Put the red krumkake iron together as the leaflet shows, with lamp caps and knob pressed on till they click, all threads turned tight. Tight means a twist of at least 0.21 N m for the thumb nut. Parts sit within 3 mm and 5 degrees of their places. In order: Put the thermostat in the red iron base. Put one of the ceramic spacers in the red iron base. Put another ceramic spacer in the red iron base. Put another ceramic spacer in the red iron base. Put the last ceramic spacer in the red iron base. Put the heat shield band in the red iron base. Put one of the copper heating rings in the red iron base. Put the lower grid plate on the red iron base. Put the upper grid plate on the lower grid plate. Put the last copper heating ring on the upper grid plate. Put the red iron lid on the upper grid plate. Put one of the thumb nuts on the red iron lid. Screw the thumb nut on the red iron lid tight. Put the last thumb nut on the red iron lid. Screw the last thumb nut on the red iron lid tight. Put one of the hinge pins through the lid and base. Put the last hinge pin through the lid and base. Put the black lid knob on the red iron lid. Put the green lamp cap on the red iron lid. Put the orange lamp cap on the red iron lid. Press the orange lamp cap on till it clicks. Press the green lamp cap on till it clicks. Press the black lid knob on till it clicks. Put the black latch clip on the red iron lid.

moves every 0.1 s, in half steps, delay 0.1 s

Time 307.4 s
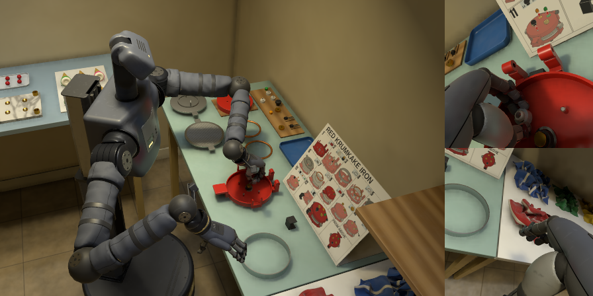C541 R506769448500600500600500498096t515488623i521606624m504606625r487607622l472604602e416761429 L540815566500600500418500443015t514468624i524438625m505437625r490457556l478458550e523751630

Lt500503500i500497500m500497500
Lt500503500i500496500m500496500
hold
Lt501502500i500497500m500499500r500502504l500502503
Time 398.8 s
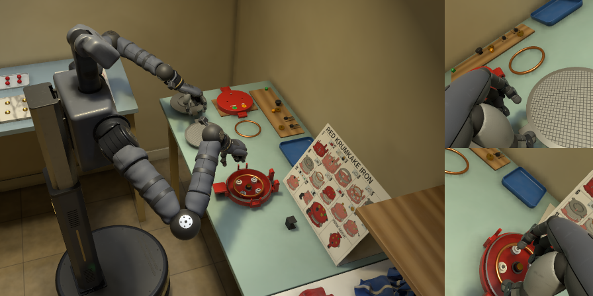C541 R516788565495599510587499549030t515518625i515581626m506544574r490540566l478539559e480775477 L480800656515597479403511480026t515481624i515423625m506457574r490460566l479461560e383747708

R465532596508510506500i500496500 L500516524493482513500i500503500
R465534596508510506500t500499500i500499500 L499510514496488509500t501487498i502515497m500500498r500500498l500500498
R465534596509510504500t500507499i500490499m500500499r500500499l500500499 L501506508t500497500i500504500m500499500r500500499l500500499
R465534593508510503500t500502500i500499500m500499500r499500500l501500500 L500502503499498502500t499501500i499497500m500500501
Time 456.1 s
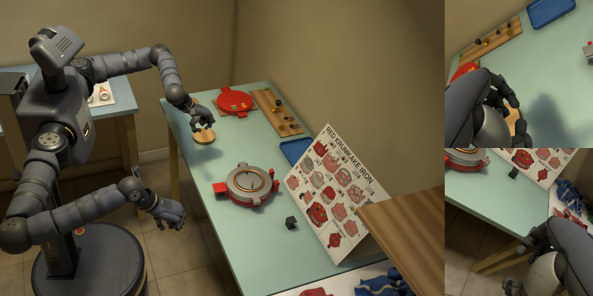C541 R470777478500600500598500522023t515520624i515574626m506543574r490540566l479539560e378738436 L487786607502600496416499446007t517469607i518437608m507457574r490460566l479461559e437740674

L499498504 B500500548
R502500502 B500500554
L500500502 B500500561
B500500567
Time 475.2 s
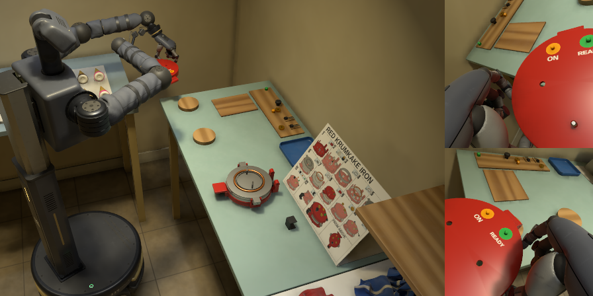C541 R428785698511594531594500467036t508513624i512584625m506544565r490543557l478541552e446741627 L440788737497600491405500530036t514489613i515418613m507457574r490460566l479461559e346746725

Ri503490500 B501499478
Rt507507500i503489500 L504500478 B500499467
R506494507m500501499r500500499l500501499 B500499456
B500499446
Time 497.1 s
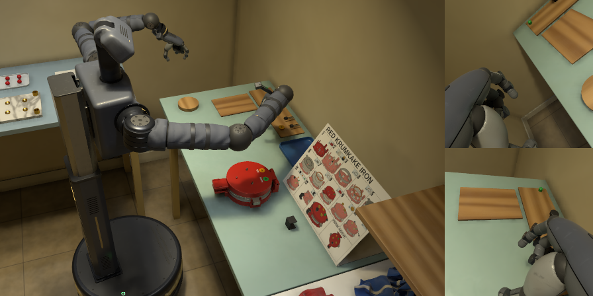C541 R550789642463593505517502599043t515507624i515586625m506544574r490540566l479539560e523748551 L455776727501600501404501472042t515493618i515414620m507457574r490460566l479461559e353742719

B523500506
hold
hold
hold
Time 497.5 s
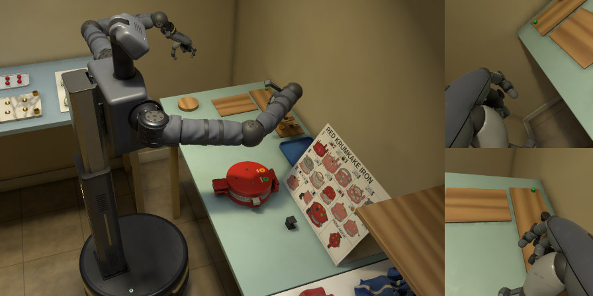C541 R557791648462592504515503599043t515507624i515586625m506544574r490540566l479539560e529748555 L462777732499600500404499471042t515493618i515414620m507457574r490460566l479461559e357742721

hold
hold
hold
R503504503
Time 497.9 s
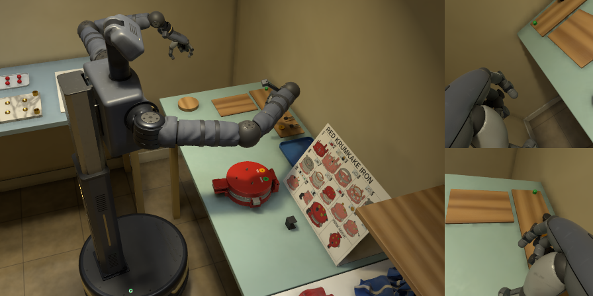C541 R555789647463593504516502599043t515507624i515586625m506544574r490540566l479539560e528748555 L459776731500600500404500471042t515493618i515414620m507457574r490460566l479461559e357742721

hold
hold
hold
hold
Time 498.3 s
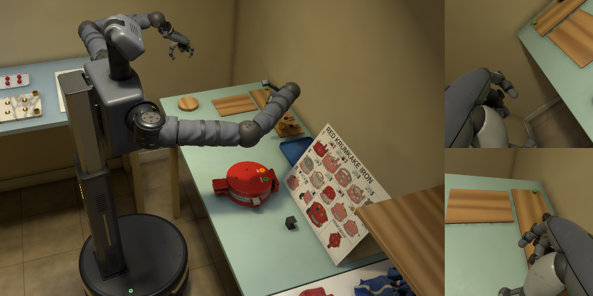C541 R555789646463593504516502599043t515507624i515586625m506544574r490540566l479539560e528748555 L459776730500600500404500471042t515493618i515414620m507457574r490460566l479461559e357742721

Rt500498501i500504501
Rt500491501i500510501
Rt500485500i500515499
Rt500484498i500514498
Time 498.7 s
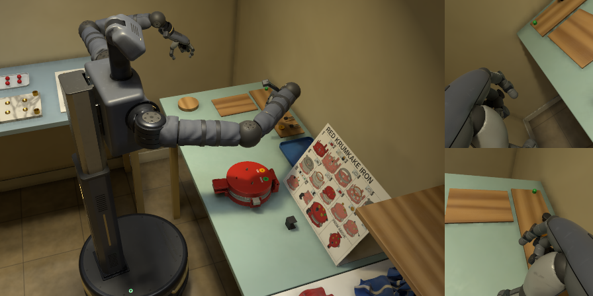C541 R555789646463593504516502599056t515499625i515596626m506544574r490540566l479539560e528748555 L459776731500600500404500471042t515493618i515414620m507457574r490460566l479461559e357742721

Rt500489498i500509498
hold
hold
hold
R508508502499506496500t500504501i500496501
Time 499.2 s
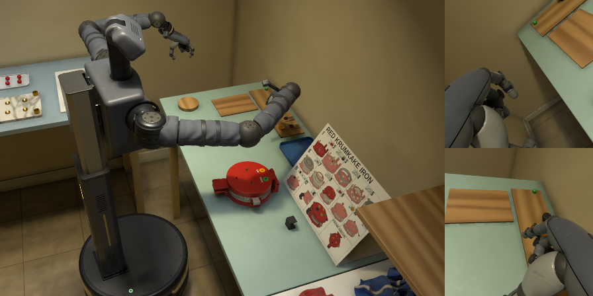C541 R555789647463593504516502599072t515488623i515605624m506544574r490540566l479539560e528748555 L459776731500600500404500471042t515493618i515414620m507457574r490460566l479461559e357742721

R518518504496514491500t500513501i500489501
R527526508493520486500t500515500i500488501
R535532510494526482500t500513497i500487495
R538536513492530480500t500510492i500487488
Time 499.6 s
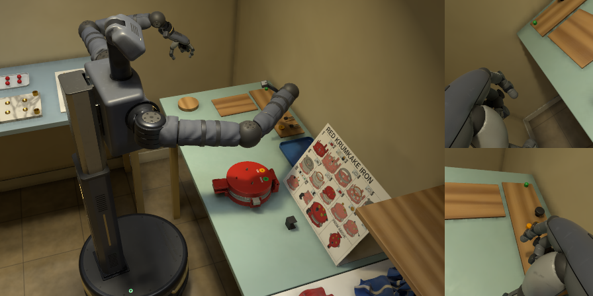C541 R559793648468595505524503597055t515499624i515595625m506544574r490540566l479539560e528747554 L460776731500600500404500471042t515493618i515414620m507457574r490460566l479461559e357742721

R540538513492530480500t500512484i501487483
R540538513493530478500t500510485i501489487
R540540513493530478500t501511490i502492494
R538538513492530480500t500505499i501496499m500500499r500500499l500500499
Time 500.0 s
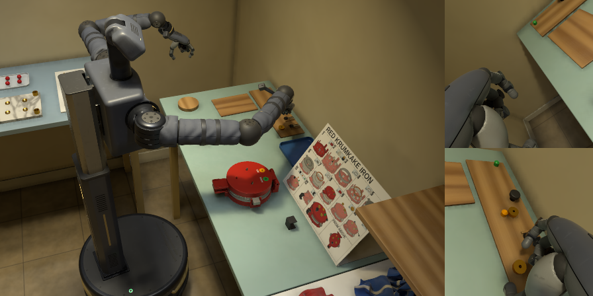C541 R569802651486599504548503588030t516515608i516576608m506544574r490540566l479539560e528747558 L459776731500600500404500471042t515493618i515414620m507457574r490460566l479461559e357742721

R534534512492528482500t500501499i500497500m500499500r499500500l500499500e495488530
R526524510495520485500t500502499i500497499l500500499
R517514506496514489500t501511496i502489496m500500498r500500498l500500498
R510510500t501502499i500500499m500500501r501500500l501500500
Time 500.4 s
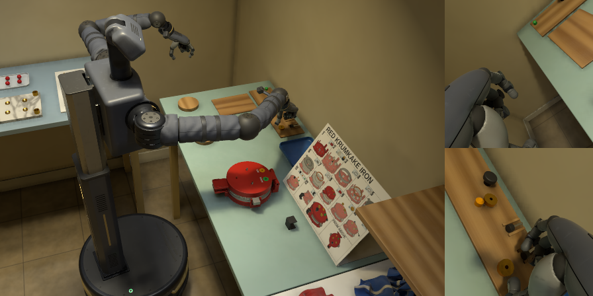C541 R576808653498600501562501578024t516519607i517572608m506543574r490540566l479539559e527745562 L459776731500600500404500471042t515493618i515414620m507457574r490460566l479461559e357742721

Rt501505499i501495499m500500499r500500499l501500500
R500500500t500496501i499506502m500500502r500500501l500500501
Rl500500501
hold
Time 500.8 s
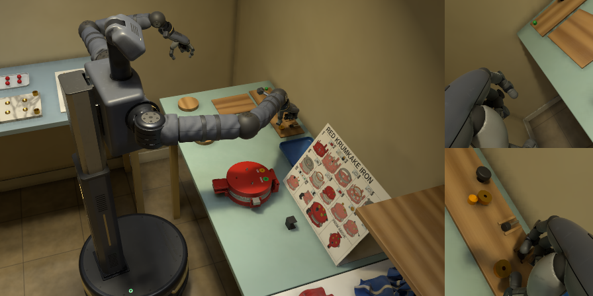C541 R577809653500600500565500576018t517524606i517569607m506543574r490540565l479539559e527745564 L460776731500600500404500471042t515493618i515414620m507457574r490460566l479461559e357742721

hold
R498514500
R496530499
R497542497
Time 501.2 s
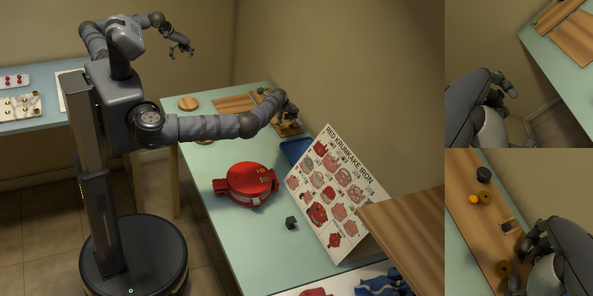C541 R577811653500600500564500576021t517522606i517572607m506543575r490540566l479539560e527747564 L459776731500600500404500471042t515493618i515414620m507457574r490460566l479461559e357742721

R497542497
R498536500
R500526500
R500514500
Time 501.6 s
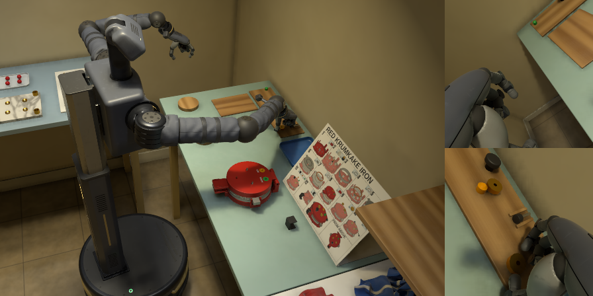C541 R576819653500600500565500576021t517522606i517572607m506543575r490540566l479539560e526751565 L460776731500600500404500471042t515493618i515414620m507457574r490460566l479461559e357742721

hold
hold
Rt500504500i500496500
Rt500505500i500495500
